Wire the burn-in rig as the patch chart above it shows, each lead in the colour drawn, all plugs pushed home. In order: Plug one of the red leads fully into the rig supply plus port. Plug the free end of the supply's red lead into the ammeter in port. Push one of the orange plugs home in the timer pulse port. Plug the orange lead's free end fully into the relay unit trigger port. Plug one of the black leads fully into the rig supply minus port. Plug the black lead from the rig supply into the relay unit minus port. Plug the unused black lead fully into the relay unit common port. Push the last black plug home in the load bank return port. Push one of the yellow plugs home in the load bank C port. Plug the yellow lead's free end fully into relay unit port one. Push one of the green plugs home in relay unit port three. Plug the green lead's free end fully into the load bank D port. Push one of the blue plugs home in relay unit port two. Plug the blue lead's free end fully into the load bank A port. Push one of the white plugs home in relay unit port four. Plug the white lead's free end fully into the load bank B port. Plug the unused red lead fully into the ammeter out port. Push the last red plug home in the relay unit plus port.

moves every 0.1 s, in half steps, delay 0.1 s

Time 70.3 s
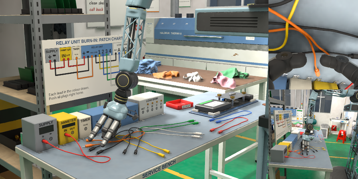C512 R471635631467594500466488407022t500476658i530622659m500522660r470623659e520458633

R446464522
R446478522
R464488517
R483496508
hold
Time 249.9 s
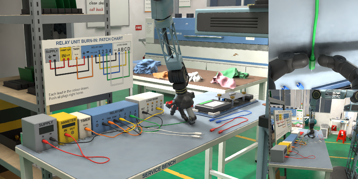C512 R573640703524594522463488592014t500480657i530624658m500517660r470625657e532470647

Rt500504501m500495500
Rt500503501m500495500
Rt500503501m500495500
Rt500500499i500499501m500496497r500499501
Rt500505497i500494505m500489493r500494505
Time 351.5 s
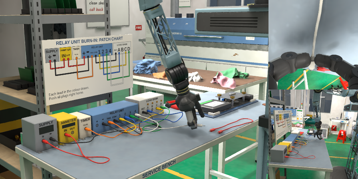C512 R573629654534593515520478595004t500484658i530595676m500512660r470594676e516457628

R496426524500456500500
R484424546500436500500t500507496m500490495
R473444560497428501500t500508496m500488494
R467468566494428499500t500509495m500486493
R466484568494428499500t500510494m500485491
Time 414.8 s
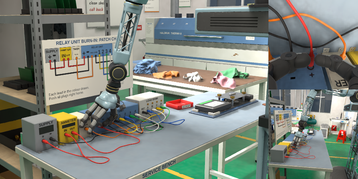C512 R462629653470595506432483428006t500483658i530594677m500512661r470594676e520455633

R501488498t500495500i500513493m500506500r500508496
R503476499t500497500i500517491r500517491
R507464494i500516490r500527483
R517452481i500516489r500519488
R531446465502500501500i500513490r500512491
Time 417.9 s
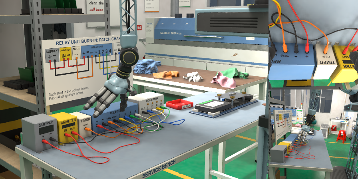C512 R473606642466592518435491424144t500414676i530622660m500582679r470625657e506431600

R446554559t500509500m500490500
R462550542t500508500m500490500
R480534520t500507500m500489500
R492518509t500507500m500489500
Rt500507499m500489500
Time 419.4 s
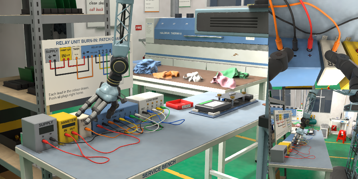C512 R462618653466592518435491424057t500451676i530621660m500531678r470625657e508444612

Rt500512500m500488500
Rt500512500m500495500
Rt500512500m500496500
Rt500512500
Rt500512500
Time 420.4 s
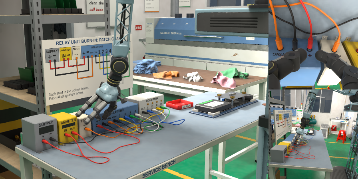C512 R462618653466592518435491424015t500476675i530623658m500514677r470625657e508444612

Rt500504501i500501499
Rt500504498i500498502m500492497r500499500
Rt500502500i500501500m500501500r500501499
Rm500502501r500503497
hold
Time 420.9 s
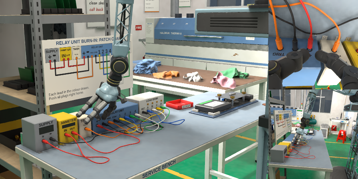C512 R462618653466592518435491424011t500481675i530625657m500515677r470621660e508444612

hold
R502506501
R503514499
R506524496
R507530494
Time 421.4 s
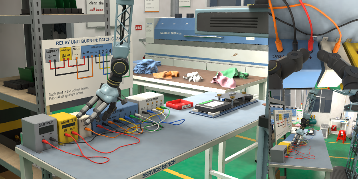C512 R463619653466592518435491424014t500480676i530623658m500517678r470622659e507445612

R506534496
R503532499
R501528503
R498520504
R499514502
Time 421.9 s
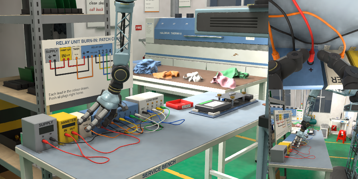C512 R464627652466592518435491424014t500480676i530623658m500517678r470622659e506453611

hold
hold
R500500500t500501500m500498500r500503497
Rt500505500m500495500
Rm500495500
Rt500500501m500495500r500503497
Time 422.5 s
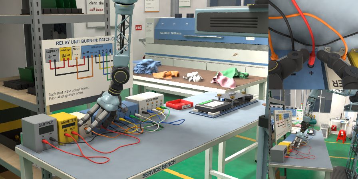C512 R463629653466592518435491424011t500482676i530623658m500516678r470622660e505454611

Rt500505498i500501499m500491496r500503498
Rt500515493i500498502m500476488r500499500
Rt500525487i500494505m500465479r500496504
Rt500526486i500491507m500463477r500492506
Rt500526486i500491507m500462477r500492506
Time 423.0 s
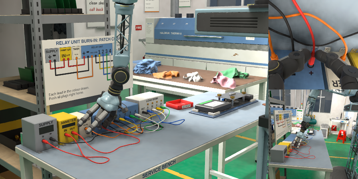C512 R463629652466592518435491424005t500484675i530621661m500513677r470620661e505454611

Rt500526487i500492506r500492506
Rt500525487i500492505r500492505
Rt500521491i500493505m500468483r500492505
R499498502t500515494i500492505m500476489r500492505
R498496504t500511496i500493504m500482492r500492505
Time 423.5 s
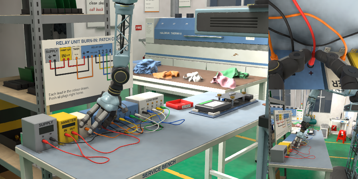C512 R463629652466592518436491424005t500485675i530608670m500513677r470608670e505454611

R495496507i500499501r500492504
R493498510t500515494i500499500m500478490r500494503
R491498511t500517492m500474487r500496502
R489498515t500520491i500500499m500470484r500496502
R489498515t500522489i500498501m500466481r500497501
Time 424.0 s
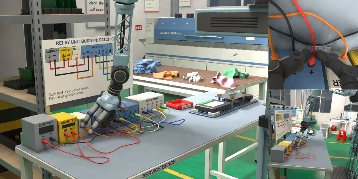C512 R463628653467593518436492424005t500484675i530602674m500513678r470597675e506454613

R489498515t500524488i500496502m500463478
Rt500525487i500495502m500461477
hold
Ri500497501
hold
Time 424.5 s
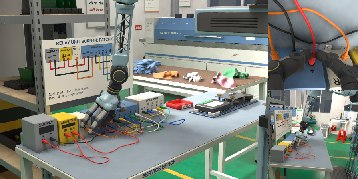C512 R462628654467593518436491424005t500485675i530596676m500513678r470594676e507455614

R496498505t500513495m500479491
R499498502t500499500i500501500m500499500
R503498499m500501500
hold
Rt500499499
Rt500499500m500500499
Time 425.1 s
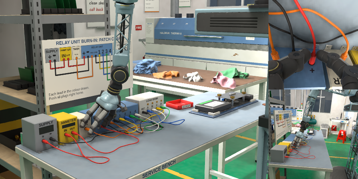C512 R462628654466592518435491424009t500483675i530597676m500516678r470594676e506454613

R502496501t500497500m500500499
R503490499
R503478497t500497500
R502462495
R500454496t500500501i500513492m500501500r500514492
R497458497t500500501i500520488r500520489
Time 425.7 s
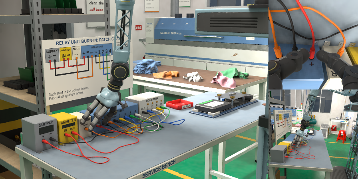C512 R463622653466592518435491424012t500481675i530597675m500516677r470595676e507450612

R496472498i500521486m500502501r500520488
Ri500515489r500517488
Rr500511491
Ri500505496r500507494
Rr500504497
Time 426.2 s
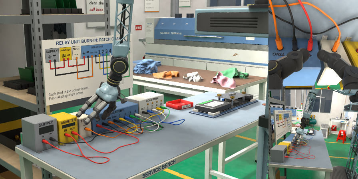C512 R462618653466592518435491424014t500481676i530622659m500518678r470622659e508444612

R500498500i500501499
R503492499
R504482495i500501499
R516470483i500503497
R532458468498502499500
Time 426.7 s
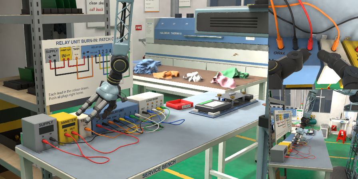C512 R463615652466592518435491424014t500481676i530622659m500518678r470625657e508443611

R552448446496504498500
R567444433495506498500t500498500m500501500
R575444424493508497500t500495500m500505500
R576446422491508496500t500491500m500508500
R572450427493506497500t500489500m500510500
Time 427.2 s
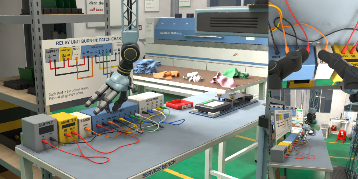C512 R478602637468593516432489428019t500478676i530622659m500520678r470625657e508427602

R567458433495504498500t500488500m500511500
R548470451t500488500m500511500
R528482471499502497500t500488500m500512500
R511492490t500491500
hold
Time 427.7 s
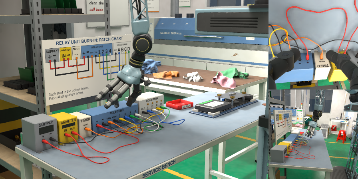C512 R490594625470594514430488430052t500461676i530622659m500537678r470625657e510416594

R501500498498500499500
hold
hold
hold
hold
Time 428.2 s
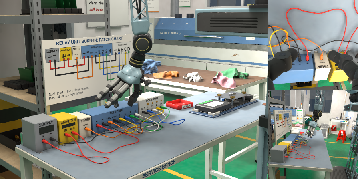C512 R490594624470594514429488430059t500458676i530622659m500540678r470625657e511415594

hold
hold
hold
hold
hold
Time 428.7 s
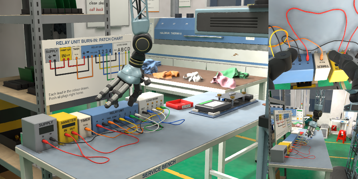C512 R490594624470594514429488430059t500458676i530622659m500540678r470625657e511415594

hold
hold
hold
hold
hold
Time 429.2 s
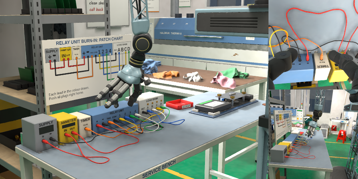C512 R490594624470594514429488430059t500458676i530622659m500540678r470625657e511415594

done
